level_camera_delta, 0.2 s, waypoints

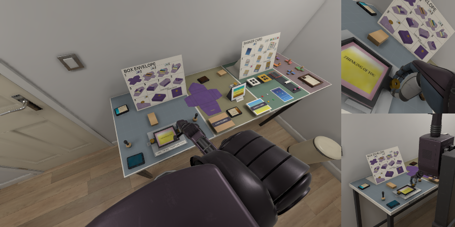R 57 674 307, 0 100 -1, -29 0 96, 20, tips 10 24 104, 21 56 106, 5 56 105, -8 33 50, -18 33 45. Base. Head -29 57. Camera 712, 0 84 54, 100 0 0

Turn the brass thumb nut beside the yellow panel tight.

R500499501501494499506t500496500i500504500m500505500r500500501l500500501 B500500500
